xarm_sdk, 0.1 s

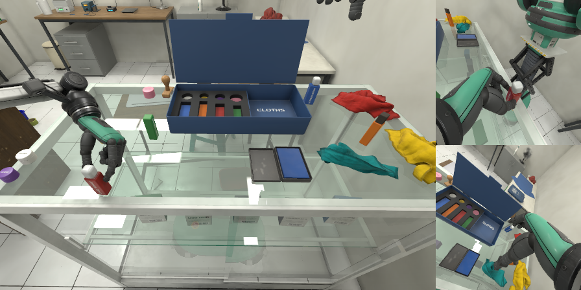R 488 -199 347, 0 0 -100, 100 0 0, 96, tips 15 -12 123, 21 106 124, 4 106 125, -13 107 122, -28 104 102. L 358 267 48, -71 10 -70, 14 99 -1, 13, tips 15 -26 124, 15 -64 125, 6 -44 71, -10 -40 62, -21 -40 56. Base. Head 0 44. Camera 94 0 414, 70 0 -71, 0 -100 0
right.set_servo_cartesian([488.3, -198.8, 347.2, -179.9, 0.0, 90.0])
right.set_gripper_position(850)
right.move_thumb(14.9, -12.0, 123.1)
right.move_index(21.1, 105.6, 124.2)
right.move_middle(3.9, 106.3, 125.3)
right.move_ring(-12.6, 106.7, 121.6)
right.move_little(-28.2, 104.4, 102.2)
left.set_servo_cartesian([357.9, 266.7, 48.1, -179.4, -45.9, 171.3])
left.set_gripper_position(114)
left.move_thumb(15.0, -26.2, 124.0)
left.move_index(15.1, -63.9, 125.3)
left.move_middle(6.4, -44.2, 70.6)
left.move_ring(-9.9, -40.4, 61.9)
left.move_little(-20.8, -39.7, 55.7)
base.move(0.0, 0.0, 0.0)
head.move(-0.1, 44.0)

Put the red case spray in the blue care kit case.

right.set_servo_cartesian([488.4, -198.9, 347.1, -179.9, 0.0, 90.0])
left.set_servo_cartesian([357.9, 266.7, 48.2, -179.4, -45.9, 171.3])
left.set_gripper_position(0)
left.move_thumb(16.1, -40.5, 120.3)
left.move_index(17.1, -50.3, 121.5)
left.move_middle(6.4, -44.1, 68.1)
left.move_ring(-9.9, -40.4, 58.9)
left.move_little(-20.1, -39.2, 54.4)
base.move(-0.2, 0.1, 0.0)
